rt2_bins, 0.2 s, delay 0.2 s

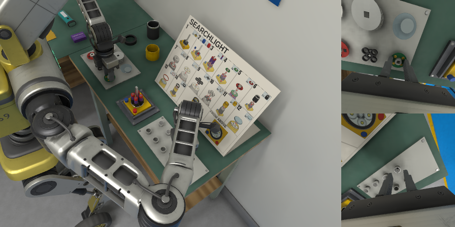R 373 -293 48, 0 0 -100, -28 -96 0, 30. L 285 133 29, -1 -1 -100, 11 -99 1, 30. Base. Camera 89 -610 860, 32 46 -83, 87 -49 6

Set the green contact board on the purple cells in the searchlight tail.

0 128 128 128 128 128 128 186 128 128 133 128 128 128 226 128 128 128
